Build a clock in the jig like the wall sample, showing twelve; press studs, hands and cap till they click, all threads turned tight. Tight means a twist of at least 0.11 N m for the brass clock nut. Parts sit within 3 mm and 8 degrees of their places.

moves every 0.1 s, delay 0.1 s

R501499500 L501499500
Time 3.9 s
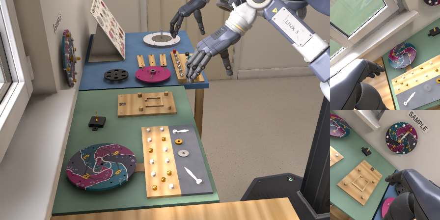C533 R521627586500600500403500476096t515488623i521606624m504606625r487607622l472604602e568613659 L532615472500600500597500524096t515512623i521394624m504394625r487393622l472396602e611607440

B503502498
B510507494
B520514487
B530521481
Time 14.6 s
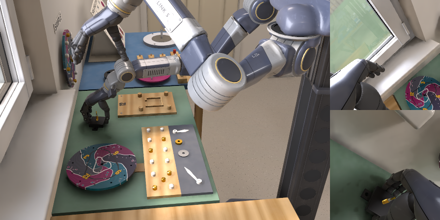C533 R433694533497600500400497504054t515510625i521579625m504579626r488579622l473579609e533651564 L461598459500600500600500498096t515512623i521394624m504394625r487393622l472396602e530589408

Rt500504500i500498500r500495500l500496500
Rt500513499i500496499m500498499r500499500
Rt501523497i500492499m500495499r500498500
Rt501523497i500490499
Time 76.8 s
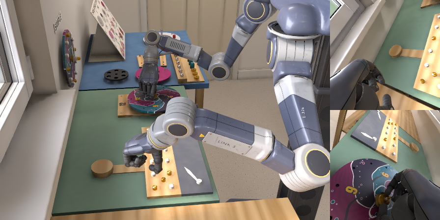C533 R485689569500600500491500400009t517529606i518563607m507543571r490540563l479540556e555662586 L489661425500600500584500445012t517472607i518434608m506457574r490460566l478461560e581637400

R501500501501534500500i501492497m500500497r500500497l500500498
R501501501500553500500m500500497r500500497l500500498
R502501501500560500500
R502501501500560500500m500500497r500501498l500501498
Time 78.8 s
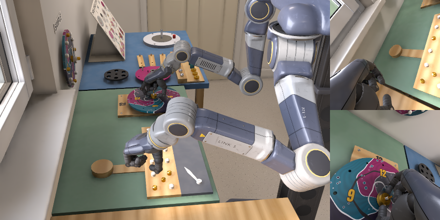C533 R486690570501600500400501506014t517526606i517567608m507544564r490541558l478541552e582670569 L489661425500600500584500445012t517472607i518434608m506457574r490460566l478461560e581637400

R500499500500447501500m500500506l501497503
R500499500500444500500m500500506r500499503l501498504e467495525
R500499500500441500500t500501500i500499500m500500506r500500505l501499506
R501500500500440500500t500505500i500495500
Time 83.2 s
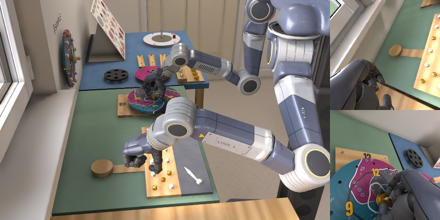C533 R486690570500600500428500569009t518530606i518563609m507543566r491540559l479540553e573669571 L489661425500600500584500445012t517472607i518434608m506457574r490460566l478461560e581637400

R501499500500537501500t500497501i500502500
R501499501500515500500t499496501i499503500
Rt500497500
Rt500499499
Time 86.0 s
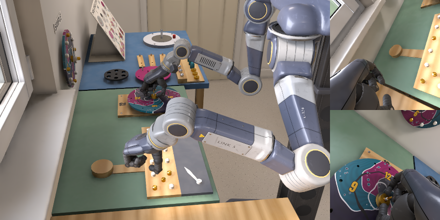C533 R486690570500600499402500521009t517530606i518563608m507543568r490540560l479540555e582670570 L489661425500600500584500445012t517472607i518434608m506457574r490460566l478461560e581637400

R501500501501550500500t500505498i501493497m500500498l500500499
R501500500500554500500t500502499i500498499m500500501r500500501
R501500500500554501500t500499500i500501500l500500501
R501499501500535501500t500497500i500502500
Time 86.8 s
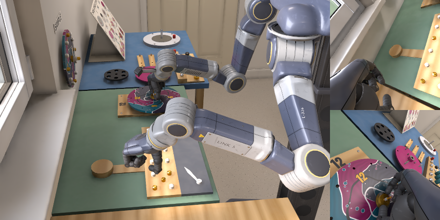C533 R487689570500600500464499593014t517526606i517567609m507543568r490540560l478540554e565668571 L489661425500600500584500445012t517472607i518434608m506457574r490460566l478461560e581637400

R500501501499475500500i500500499m500500504l500500503
R500501501499453500500m500500505r500500502
R501499501500446500500r500500502l500500502
R500499501500448501500r500500502
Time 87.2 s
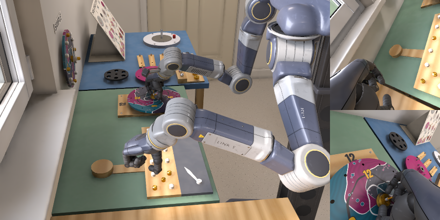C533 R486690570501600500426501568013t517527606i517567608m507543573r490540562l478540557e578670571 L489661425500600500584500445012t517472607i518434608m506457574r490460566l478461560e581637400

R499499500500449501500r500500502l501500501
R499499501500450501500r500500502l501500501
R499499501500450501500
R500500501500448500500l500499501
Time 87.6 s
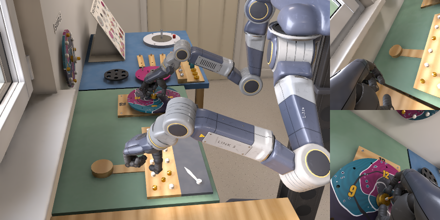C533 R486690570500600500400500499013t518527606i517567608m507543573r490540565l479540559e581670570 L489661425500600500584500445012t517472607i518434608m506457574r490460566l478461560e581637400

R500500500500446500500m499500501
R500499500499443501500e466493528
R500499499499440500500i500496500
R501500500500440500500i501495500
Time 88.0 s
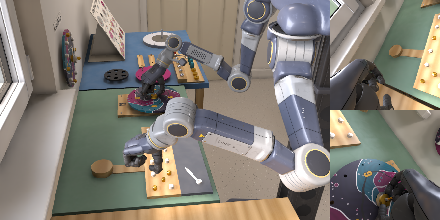C533 R485690570500600500433500426013t518527606i517567608m506543574r490540565l478539559e567667580 L489661425500600500584500445012t517472607i518434608m506457574r490460566l478461560e581637400

R502500499500444500500
R502499500499465500500i500499500
R502499501500490499500t500508497i501495497m500500499r500501499l501500499
R502500501500517500500t501514494i502488493m501500497r500500497l501500497
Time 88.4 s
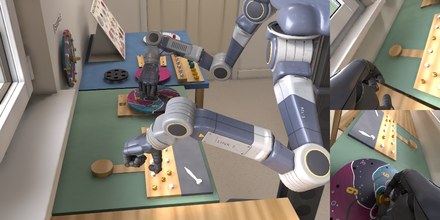C533 R485690569499600500490500400011t518527606i518563608m506543574r490540565l478539559e556662587 L489661425500600500584500445012t517472607i518434608m506457574r490460566l478461560e581637400

R502500501500537500500t501519492i503483490
R501500501500545500500m500500497r500500497l501500497
R501500501500547500500t503518492i502482490m500500497r500500497l501501497
R502501500500547500500t504519491m500500497
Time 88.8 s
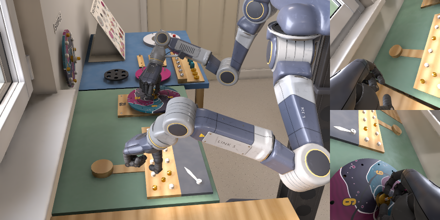C533 R486689570500600500442500419008t515529606i523563608m506543571r490540562l479539556e569668578 L489661425500600500584500445012t517472607i518434608m506457574r490460566l478461560e581637400

R501501500500547500500t505518491m500500497r500500497l500500498
R501501501500547500500m500500497l500500498
R501501502500544501500
R501500502500528501500t505518491m500500497r500501498l500501498
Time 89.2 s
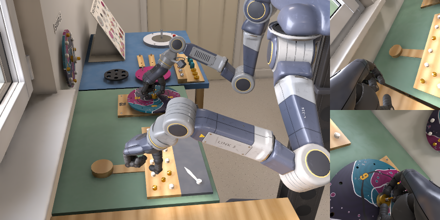C533 R486689570500600500403500474009t516530606i518564608m506543567r491540559l479540553e581670570 L489661425500600500584500445012t517472607i518434608m506457574r490460566l478461560e581637400

hold
hold
Rm500501498r499501499l500501499
Rt504514493i502486492m500501499
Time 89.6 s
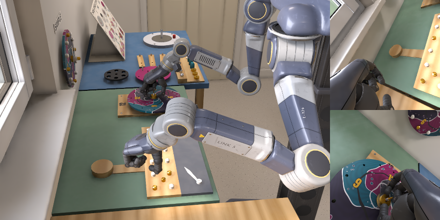C533 R486689570499600500401499489009t515530607i518564608m506544563r490541557l478541551e582670570 L489661425500600500584500445012t517472607i518434608m506457574r490460566l478461560e581637400

Rt501505498i500495498r500501500
Rt500499500i500501500m500499501r501499501l500499501
Rt500497500i500502500
R500501501500501500500t499496501i500504500
Rt499495501i500504500
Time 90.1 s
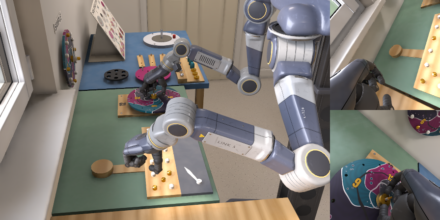C533 R486690570500600500400500490012t515527607i518566608m506543564r491540558l478540552e582670570 L489661425500600500584500445012t517472607i518434608m506457574r490460566l478461560e581637400

Rt500498500i500504500m500500501r500500501
Rt501499499m500500504r499500503l500500502
R501498500t502500499m500500506r499499503 L501500501
R501493501i499500499m500500506r500499503l501499505 L501502505500502500500
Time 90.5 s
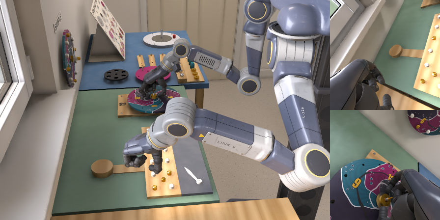C533 R486690570500600500400500490016t516525606i518570608m506543568r490540560l478540554e582670570 L489661425500600500584500445012t517472607i518434608m506457574r490460566l478461560e581637400

R502488499500499500500m500501506r500501504l500500503 L502506509500504500500
R503486489500496500500r500501504l500500503 L502511515500508500500
R504487476500492500500t501503500i501497500r499501504l500500503 L503514521500511500500
R506490464500487500500t501504499i501496499r500500502 L503514524500512500500
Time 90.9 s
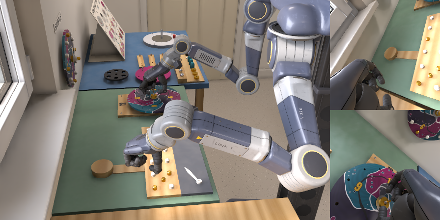C533 R487684565500600500401500484016t517525606i517569608m506544574r490540565l478540558e580670571 L490666431501600500577500436012t517472607i518434608m506457574r490460566l478461560e579640402

R507493455500484500500t500503500i500497500r500500502 L503513525500512501500e494504503
R508496451500483500500t500504499i500496499r500500499l501500500 L503513525500512501500
R508498450500483500500t500500501i500500501r500500501l501500500 L503512524500513500500
R508500450499483500500t500501499i500497499r500500499 L503512524500513500500
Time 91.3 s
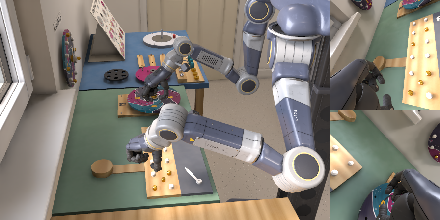C533 R490682544499600501408500460010t517529606i518565607m506544574r490540565l479539559e579670571 L490672442500600500564500423012t517472607i518434608m506457574r490460566l478461560e576641403

R508501451499482500500t500498501i500501501r500500501 L503513525500513500500
R508502451500482500500 L503514525500512500500
R508503451500483500500 L503516524500512500500
R508505451499483500500 L503520523500512500500
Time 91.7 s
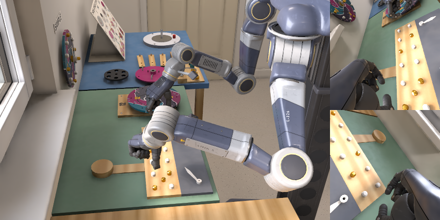C533 R494683522500600501422500438012t517528607i518565608m506544574r490540566l479539559e573670571 L491678452500600500548500412012t517472607i518434608m506457574r490460566l478461560e572644406

R508508453499484500500 L503523521500510500500e492505507
R507512462499487500500 L503521514500507500500e496504505
R505513474499490500500 L502517507
R503512487 L501513503
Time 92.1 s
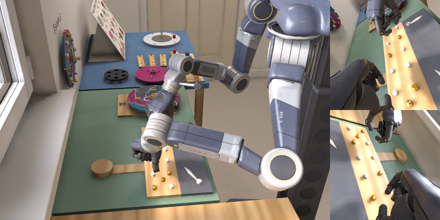C533 R498688505500600500436500423012t517528607i518565608m506544574r490540566l479539559e568668571 L491688458501600500538500408012t517472607i518434608m506457574r490460566l478461560e570646408

R501510496 L501510501
L501506500
R501501501
hold
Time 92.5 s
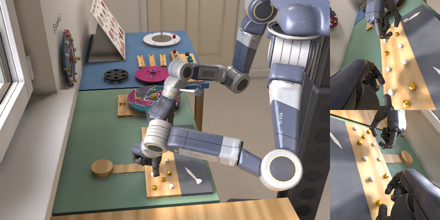C533 R498691504500600500437500423012t517528607i518565608m506544574r490540566l479539559e568669571 L491691458500600500539500408012t517472607i518434608m506457574r490460566l478461560e570647409

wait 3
R501499502
hold
L501499501
hold
hold
R501505501500499500500t500502499i500498499r500500499 L502505500500501501500t500498499i500502499
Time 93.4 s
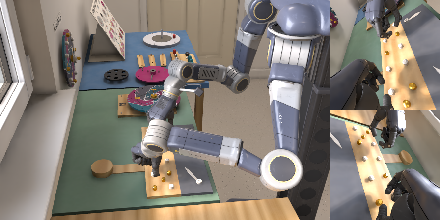C533 R498691504500600500437500423012t517528607i518565608m506544574r490540566l479539559e569669571 L491691458500600500539500408012t517472607i518434608m506457574r490460566l478461560e570647409

R502510502t501504498i501496498m500500498r500500498l500500499 L503510500t500496498i500504498m500500498r500500498l500500498
R502512502t500502499i500498499m500500501r500500499l500499500 L503512500t500499499i500501499m500499500r499500500l501500500
R501512501500500501500t500503499i500497499m500500499r500500499l500500499 L502512501t500497499i500503499m500500499r500500499l501500499
R500510501t500499501i499501501m500500501r500500501l500500501 L501510501t501496499i501504499m500500497r500500497l501500497
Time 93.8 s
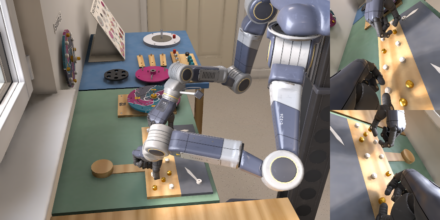C533 R498695505500600500437500422008t517530605i518563607m506544573r490540565l479539559e571669571 L492695458500600500538500407009t517470605i518436607m506456573r490460565l479461559e572649411

R501507501t500499501 L501507501t501495499i501505499r500500497l501500497
R501503501 Lt500502501i499498501m500500502r500500502l500500501
Ri500501501 Lt500504502i499496502m500500502r500500502l500500502
Rt500503500i500497501 Lt500503502i500499502m500500503r500500503l500500503
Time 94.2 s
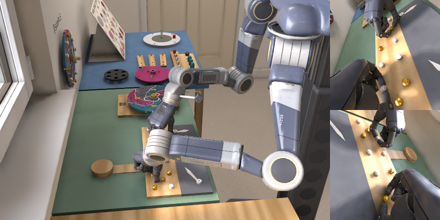C533 R498698505499600500437499422008t517530606i518563607m507544574r490540566l479539560e572669571 L492698458500600500538500407005t518468605i518438606m506457572r490460564l479461558e572650412

Rt500504501i500496501 L500500500t500498500i500503500r500499500l500500501
Rt500504500 Lt500495498i501505498m500500497r500500497l500500498
Rt500503500i500495500 Lt500494498i501506498r500500497l501500497
Rt500499499i500499499 L501500501r500500497
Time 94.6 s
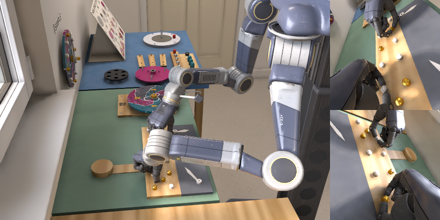C533 R498697505499600500437499422003t517533607i518560608m507544574r490540566l479539560e572669571 L491698458500600500538500407003t518467605i518440606m506457571r490460564l479461558e572650412

Rt500501498i500497498m500500499r500500499l500500499 Lt500496499m500500497r500500497l501499497
Rt501504497i501496497m500500497r500500497l500500497 Li500504499m500500497
Rt501505498i501495498l501500497 Lt501495498i501505499m500500497r500500497l500500498
Ri501495499m500500497r500500497 Lm500500497r500500497l500500498
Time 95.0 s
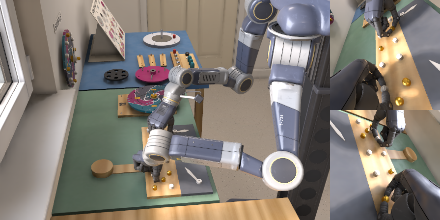C533 R498698505499600500437499422002t518534605i518559606m507544572r490540564l479539558e572669571 L491698458500600500538500407002t517466605i518441607m506457568r490460560l479460555e572650412

Rm500500497r500500497l501501498 Lm500500497l500500498
Rt501505498m500500497l501500498
Ri501494498m500500497r500500497l500500498 Lm500499498r499499498l500499498
Rt500505498m500500497r500500497l500500498
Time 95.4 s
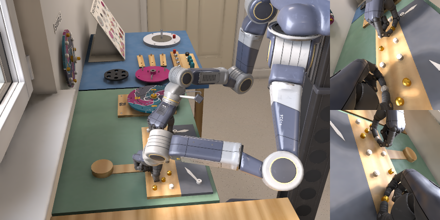C533 R498698505499600500437499422002t518534605i519559607m507544568r490540561l479540555e572669571 L491698458500600500538500407002t518466606i519441607m506457564r491460558l479460553e572650412

hold
R501500500m500500497r500501498l500501498 L501499501i500505498m500499499r500498499l500499499
R501498500 L501497501
R502494501 L501493501
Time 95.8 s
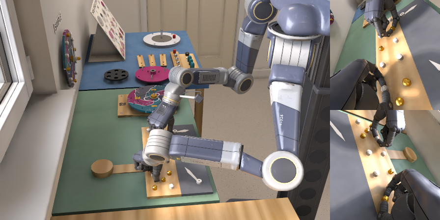C533 R498697505499600500437500422002t518534606i519558607m507544565r491540558l479540553e572669571 L491697458500600500538500407002t518466606i518441607m506455563r490458556l478459551e572650411

R501488502m500501498r499501499l500501499 L501489502
R500481507500502500500 L503484511e495495496
R499476514500504500500 L505482523e492496498
R498476527500506500500r500501499 L508484537e489500503
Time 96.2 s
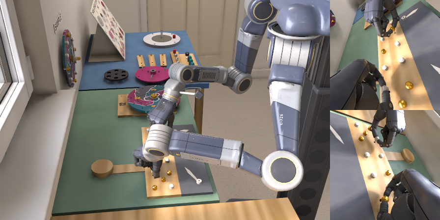C533 R498692506500600500436500423003t517534606i519558608m507545562r490541557l478541552e570669571 L492692461500600500538500407002t518466606i518441607m506455563r490457556l478458551e570648410

R496478538500509500500 L510486546e486502507
R496481544500511500500 L510488551t500495498i501506497
R496485546500512500500 L510490551
R496489547500512500500 L511493551
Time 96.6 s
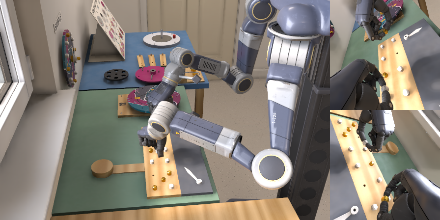C533 R495683523499600500426499433003t517534606i519558608m507545562r490542556l478541551e574670571 L495687481500600500538500407002t518466606i518441607m506455563r490457556l478458551e563650414

R496490548501512500500 L511493551
R496492548501512499500 L510494551
R495493548500512499500 L510494551e472501521
R495495547500512500500 L510495552e471500523
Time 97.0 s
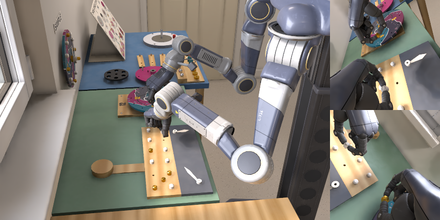C533 R492679543500600500415500448003t517534606i519558608m507545562r490542556l478541551e576670572 L498684503500600500538500407002t518466606i518441607m506455563r490457556l478458551e552651422

R495496547500512501500 L510496551e472500527
R495497548500513500500 L510496550501499500500e473499530
R495498548501513500500 L511496551
R496499547501512500500 L511497551
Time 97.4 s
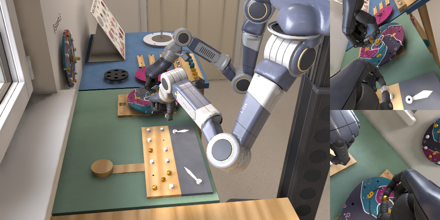C533 R489677564500600500406500465003t517534606i519558608m507545562r490542556l478541551e575670573 L501682526500600500538500408002t518466606i518441607m506455563r490457556l478458551e539651435

R496501547500512500500e495498509 L511498551
R495504547500512500500 L511498551
R496507545500512500500 L510499549
R497510536501510500500 L509501542e485491535
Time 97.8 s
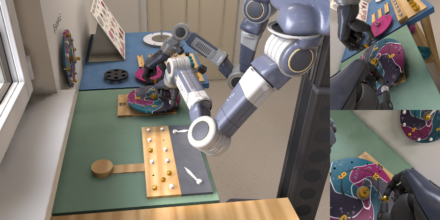C533 R486679585500600499402500482003t517534606i519558608m507545562r490542556l478541551e573669576 L505682548500600500539500408002t518466606i518441607m506455563r490457556l478458551e529648452

R498513524501506500500 L507503532
R499512511501503500500 L504505516
R501510501 L502507504
R501505498 L502506498
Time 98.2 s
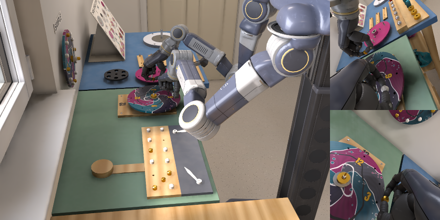C533 R484683594500600500400500490003t517534606i519558608m507545562r490542556l478541551e573669576 L506683560500600500539500408002t518466606i518441607m506455563r490457556l478458551e526646459

hold
hold
Rt502505498i501494496r500501499
hold
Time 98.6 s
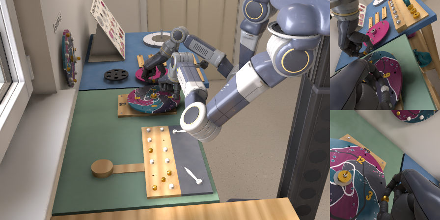C533 R484685594500600500400500491003t517534606i519558608m507545562r490542556l478541551e574669576 L507685560500600500539500408002t518466606i518441607m506455563r490457556l478458551e527647459

hold
R501499498 L500499498
R501499497
L501499498
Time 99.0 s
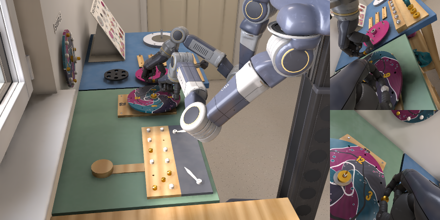C533 R484685594500600500400500491003t519534606i519558607m507545562r490543556l478541551e574669575 L506685559500600500539500408002t518466606i518441607m506455563r490457556l478458551e527647459

hold
hold
hold
R500504500 L501505499
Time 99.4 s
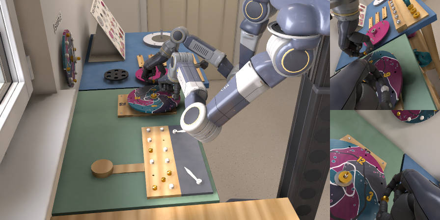C533 R484685593500600500400500491003t519534606i519558607m507545562r490543556l478541551e574669575 L506685559500600500539500408002t518466606i518441607m506455563r490457556l478458551e527647459

R499508501 L502511499
R500510501 L502512500
R501509500 L501509500
R501507499 L501507499
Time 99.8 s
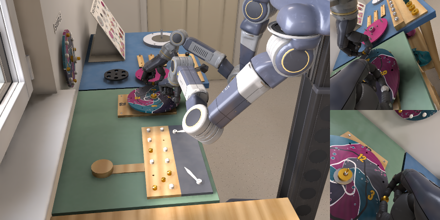C533 R484689594500600500400500490003t519534606i519558607m507545562r490543556l478541551e575670575 L507689559500600500539500408002t518466606i518441607m506455563r490457556l478458551e529649459

R501505499 L501505499
L501503499
R500500499500500501500
hold
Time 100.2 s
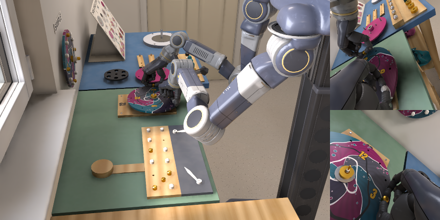C533 R484691594500600500400500491003t519534606i519558607m507545562r490543556l478541551e576670574 L507691559500600500538500408002t518466606i518441607m506455563r490457556l478458551e530649458

hold
Rt500504499i501495498 Lt501496499i501505497
Rt500501499i500498499 Lt500499500i500502499
Rt500499500i500501500 Lt500501500i500499500
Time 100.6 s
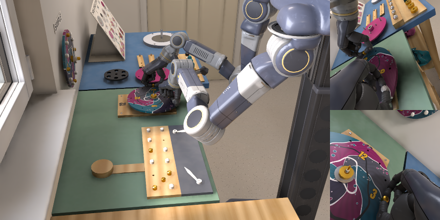C533 R484691594499600500400499491003t519534606i519558607m507545562r490543556l478541551e576670574 L507691559500600500539500408003t518466606i518441607m506455563r490457556l478458551e530649458

Rt500498500i500502500 Lt500502500i500498500
Rt500497500i500503500 Lt500502500i500497500
Lt500502500
R501498499t500496500i499504500m500500501r500500501 L501498499t499504500i499496500
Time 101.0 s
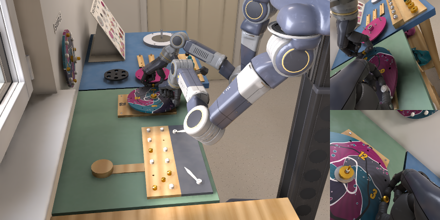C533 R484691594499600500400499491007t519531606i519561607m507545562r490543556l478541551e576670574 L507691559500600500539500408007t518468606i518438607m506455563r490457556l478458551e530649458

R501493499t499497500i499504500m500499505r500499502l500499504 L501493499i499496500m500501505r500500503l500502504
R501487499m500498507r500498506l500499503 L501487498t500503500m500501506r500501504l500501503
R501482494500499500500m500498508r500499504l500498506 L500483492500499500500i500498501m500500506r500502507l501502506
R501480486500497500500i500501500m500500506 L499483483500498500500m500500506r500501504
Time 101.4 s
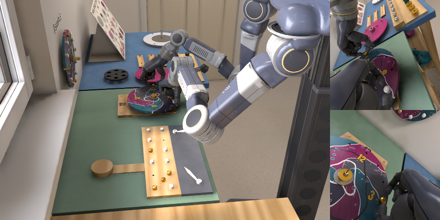C533 R484686593499600500401499490011t518528606i518565607m507543569r490541561l478540555e575669575 L507687558500600500539500408012t517472606i517434607m506456568r490459560l478460554e529649457

R500484471500493500500m500501504r500498503l501499504 L499488467500497500500m500500505r500499504l500500503e506503474
R500489458500490500500m500501503r500498504 L498494454500496500500m500501504r500500502l500500502e515507463
R500494452500489500500 L498498448500495500500r500500502e524511460
R500496451500489500500r500500502 L498499447500495500500e528511462
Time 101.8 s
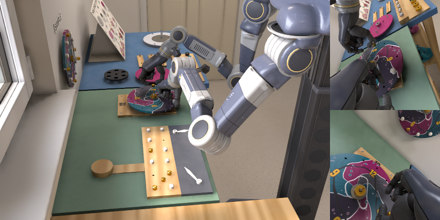C533 R484681577499600500403499477012t518528606i518566608m507544574r490539564l479539559e574669574 L506683541500600501545501410012t518472606i518434608m506457574r490459564l478461558e536652443

R501498452500489500500r500501501 L497500448499495499500r500501501l501500501e531509464
R500499452500489500500r500501501 L497500448499495499500r500501501e532506467
R500500452499489500500 L498501448499495500500e534504468
R500501452499488500500 L498501448499495500500r500500501
